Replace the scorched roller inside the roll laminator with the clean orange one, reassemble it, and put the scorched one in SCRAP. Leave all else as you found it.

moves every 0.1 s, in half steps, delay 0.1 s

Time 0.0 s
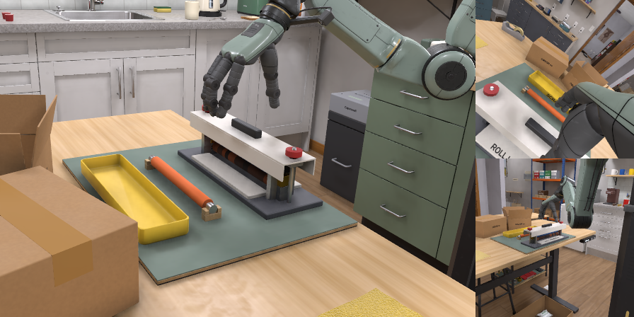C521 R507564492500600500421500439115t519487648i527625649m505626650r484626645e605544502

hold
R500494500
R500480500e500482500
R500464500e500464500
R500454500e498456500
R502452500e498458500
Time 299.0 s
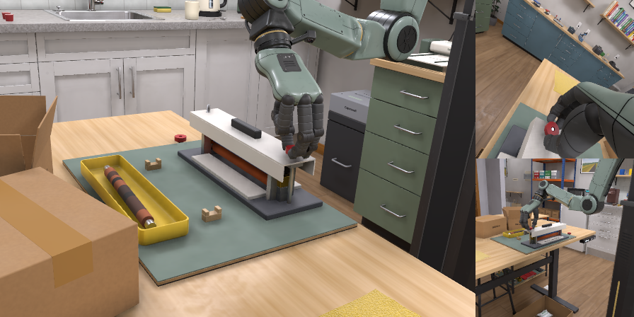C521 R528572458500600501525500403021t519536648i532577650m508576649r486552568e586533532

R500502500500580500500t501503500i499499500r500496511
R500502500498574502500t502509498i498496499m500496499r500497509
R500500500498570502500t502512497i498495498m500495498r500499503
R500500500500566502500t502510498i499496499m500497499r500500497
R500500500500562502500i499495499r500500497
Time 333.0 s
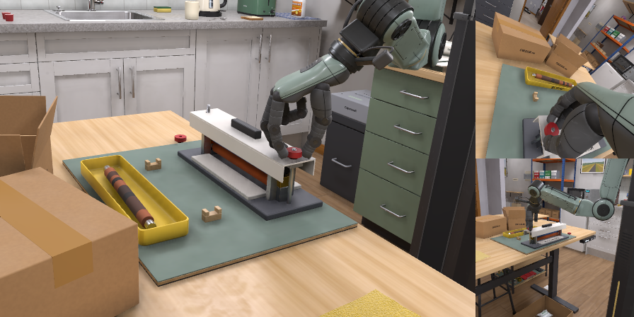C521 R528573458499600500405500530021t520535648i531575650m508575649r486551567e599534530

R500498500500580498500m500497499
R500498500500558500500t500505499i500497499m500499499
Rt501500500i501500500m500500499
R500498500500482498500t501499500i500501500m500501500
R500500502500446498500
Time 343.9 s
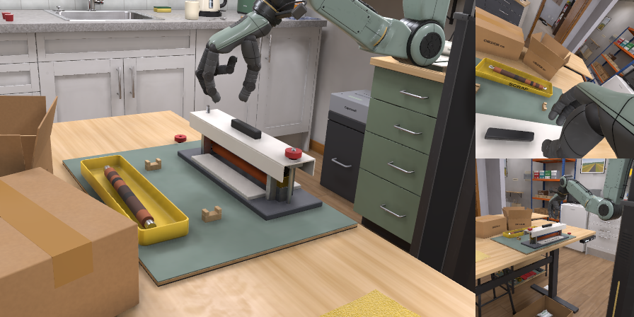C521 R495562508500600500402500482038t520527648i531584649m508584649r487548579e600536543

R444520585502476500500
R442526586500476502500
R444532587500476502500
R447540583502478500500
R447550579502480500500
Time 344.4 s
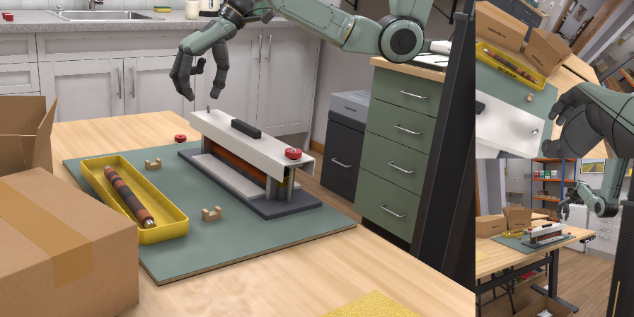C521 R479570532500600499409500459038t520527648i531584649m508584649r487548579e586534546

R454562568502482500500
R464574556502486502500
R476574538502490502500
R488560518
R497538505502498500500
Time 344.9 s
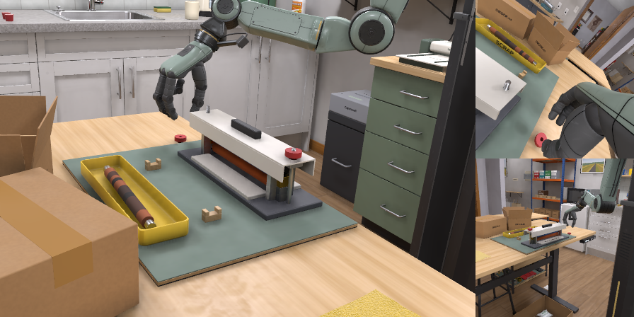C521 R469588548500600499415500447038t520527648i531584649m508584649r487548579e576531551

R500516500
hold
hold
hold
R500514498
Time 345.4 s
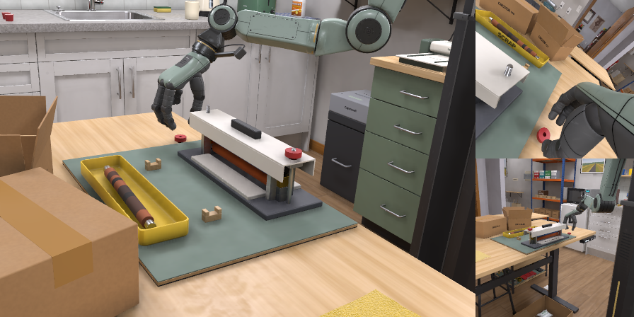C521 R469591548500600500416500446038t520527648i531584649m508584649r487548579e576531551

R498528498
R498530498
R498526500t500501501m500499501
R500522500t500504501i500497501m500496501
R500518500m500495500
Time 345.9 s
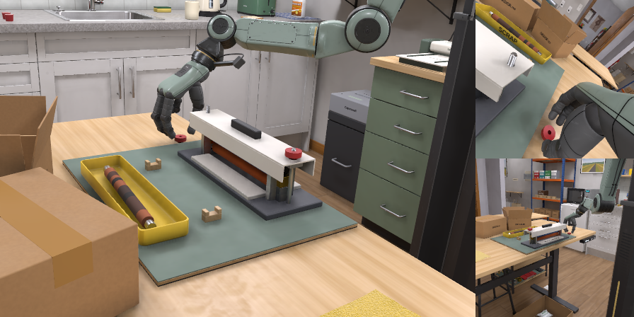C521 R468598548500600500416500446037t520528649i531584650m508584650r487548579e575531551

R500512500t500506500i500496500m500494500
Rt500506500i500494500m500494500
Rt500505500i500494500m500495500
Rt500505500i500494500m500494500
Rt500501499i500498499m500498499
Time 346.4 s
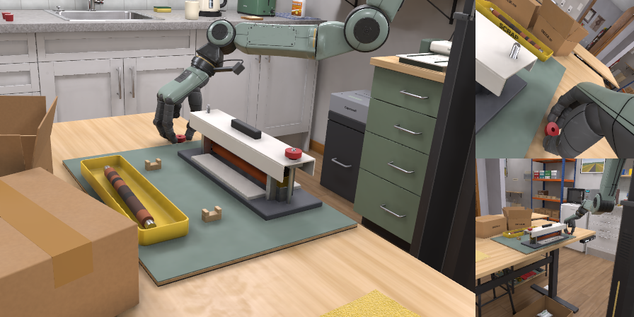C521 R468600548500600500416500446023t520534649i531577650m508576650r487548579e574530551

Rt500509498i499496499m500496498r500500499
Rt501517495i499494498m500494497r500500497
Rt502522493i499491497m500491496r500500496
R500496500t502520494
R500480500500498500500i498490497m499490496r500500497
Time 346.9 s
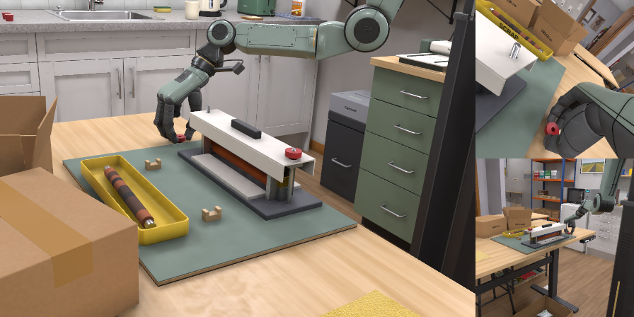C521 R468600548500600500416500446019t520537648i531576650m508575650r487549576e575530551

R503460496500494500500r500500497
R508436489500478500500r500500497
R514420480500460500500t501519494r500501497
R520420471498448500500
R525428464498440498500r500501497
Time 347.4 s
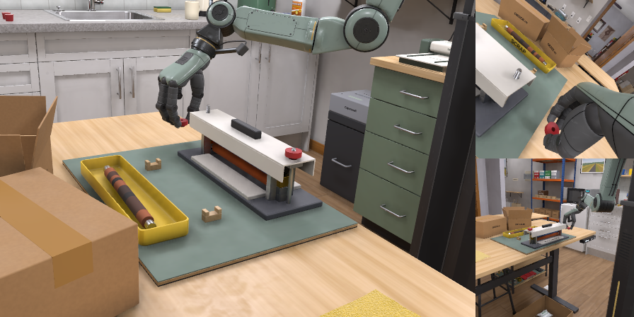C521 R471584545499600501429500429019t520537648i531576650m507575650r487549571e572530552

R528438461500438498500
R529442457500438498500r500501497
R534444452498438498500
R537446446498438498500
R540454443498448498500
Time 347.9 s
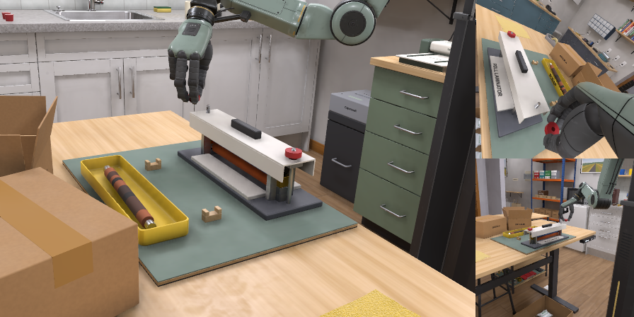C521 R479568533499600501480500402019t520537648i531576650m507575650r487551568e564526550

R537464446498460498500
R528486463500476498500
R516504479500488498500
R506508491498496498500
R500504498
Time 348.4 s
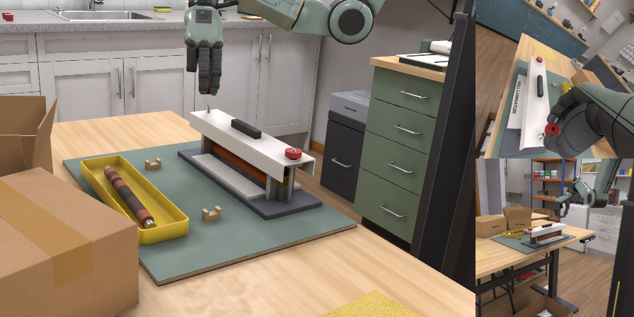C521 R487563523499600501507501400019t520537648i531576650m507575650r487551567e563526547

hold
Rt500518494i499489497r500501500
hold
R500504500
R500508502
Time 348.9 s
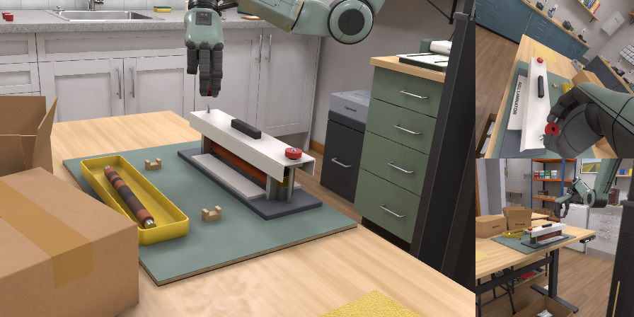C521 R487563522500600500506500400019t520537648i531575650m507575650r487551567e563526547

R502510502
R502510502
R500510500
R500510500
R500510500
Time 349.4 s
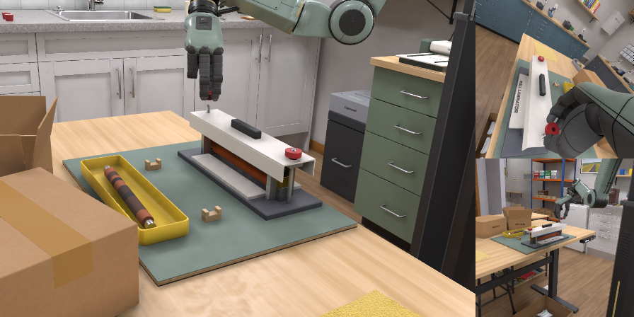C521 R487566523500600500506500400019t520537648i532575650m507575650r487552567e564526547

R500510500
R500508500
R500508500
R500510500
R500510500
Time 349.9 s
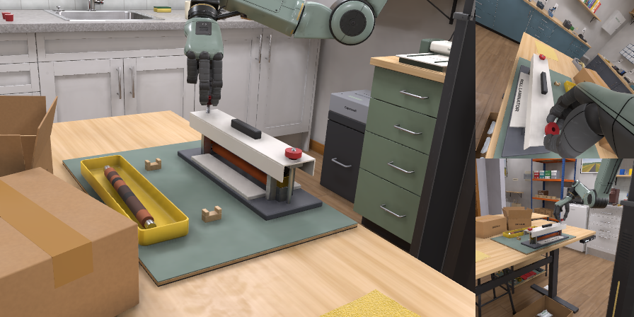C521 R487569523500600500506500400019t520537648i532575650m507575650r487552567e564527547

R500510500
R500510500
R500508500
R500508500
hold
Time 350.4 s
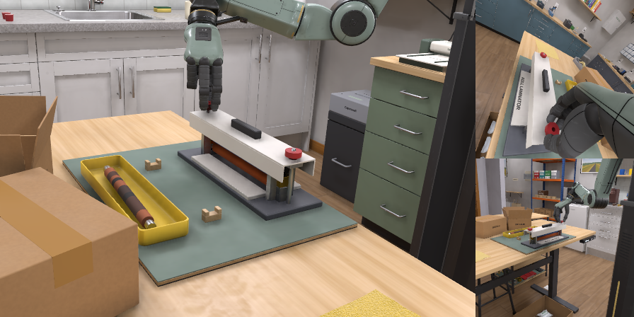C521 R487571523500600500506500400019t520537648i532575650m507575650r487552567e564527547

hold
hold
R502500500500534500500t501514496i498493498m500493497
R500500500500566500500t500505499i499498499m500497499
R502498500500576500500t500499500i500501500m500501500
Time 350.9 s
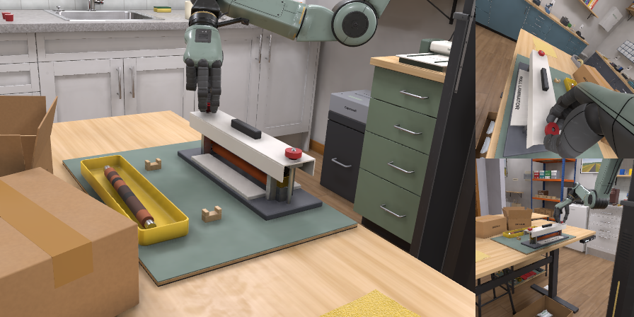C521 R487572523500600500489500401019t519536648i531575650m507575650r487552567e571530547

R502500500500578502500
R500500500500578502500t500501500i500499500m500499500
R500500500500574500500
R500500500500570500500t501502500
R500500500502566502500m500498499
